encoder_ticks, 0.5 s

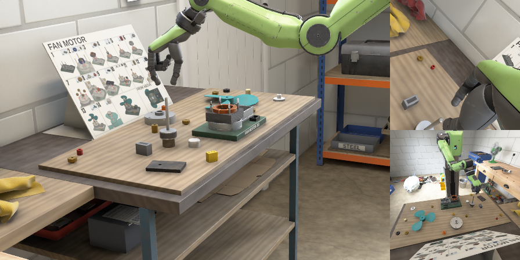R joints 45 -8 69 -77 -9, 698 -70 186, 0 0 -100, 98 22 0, 12, tips 15 27 125, 15 66 126, 6 43 74, -10 40 66. Torso joints 790. Base. Camera 113 1265 491, 34 -89 -29, -94 -35 -4
2557,1961,2830,1171,1946,12,15,27,125,15,66,126,6,43,74,-10,40,66,790,0,0,2048

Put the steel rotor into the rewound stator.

2530,1966,2762,1266,1946,13,16,27,125,15,66,126,6,43,75,-10,40,66,790,0,0,2048
